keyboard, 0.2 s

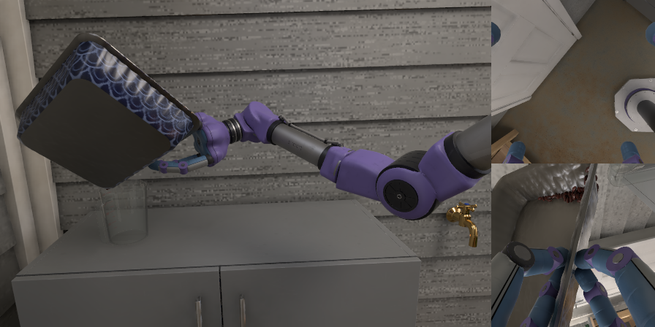R -211 146 743, -88 23 -42, 47 59 -66, 13, tips 0 -18 179, 14 1 179, 1 15 179, -15 -1 179. L -207 -55 45, -38 91 14, 9 -11 99, 195, tips 0 110 179, 110 0 179, 0 -110 179, -110 0 179. Camera 385, -1 22 98, 100 3 0

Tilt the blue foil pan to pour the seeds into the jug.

R> a2 f1 k2 e1 x3
